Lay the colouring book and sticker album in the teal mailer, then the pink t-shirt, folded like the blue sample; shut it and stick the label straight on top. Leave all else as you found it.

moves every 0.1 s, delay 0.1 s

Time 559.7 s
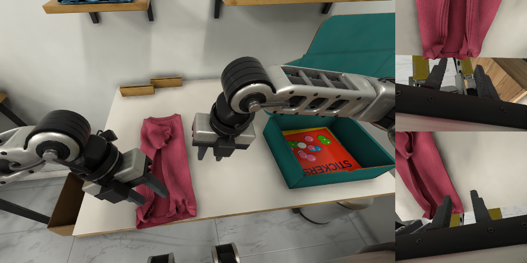C551 R508592303482598507598518505034e589551304 L477599281543590491589458518049e387561258 E492550

hold
R498500504 L498498504
R497500509502499501500 L495497509501500501500
R496500512503499501500 L491496513503500502500
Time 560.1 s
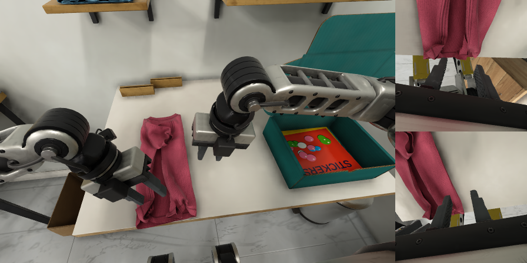C551 R508592304482598507598518505034e589551304 L477598282544590491589458518049e387561259 E492550

R495500515503499501500 L489495516504500502496
R493500518504499501500 L488494519504500502500
R492501520505499501500 L486494522505500502500
R492501521505499501500 L486494524506500503500
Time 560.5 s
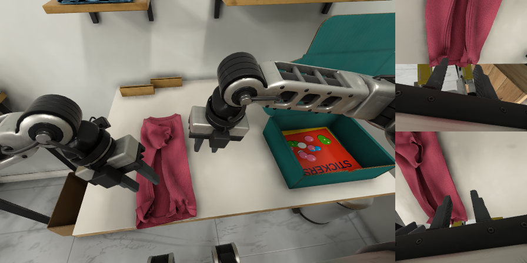C551 R506592310480597511598519507034e588551305 L472596289541591496590460515045e386558259 E492550

R491500522505499501500 L486495525505500503496
R491501523505498501500 L486497526505500503500
R491501523505498501500 L486497527506500503500
R491501522506499502500 L488498527506500503500
